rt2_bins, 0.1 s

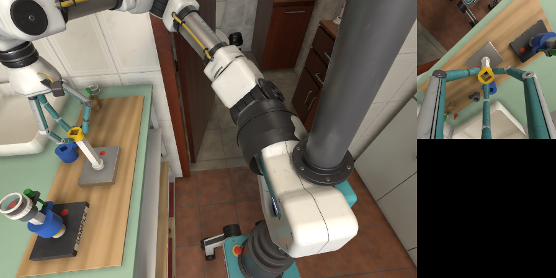R 532 -243 1044, 1 1 -100, 94 33 1, 30, tips 0 -22 198, 17 11 199, -19 11 198. Base. Camera 236 169 1458, -7 -64 -77, -99 13 -1

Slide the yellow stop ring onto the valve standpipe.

0 128 128 126 128 128 128 232 128 128 128 128 128 128 128 128 128 128 128 128
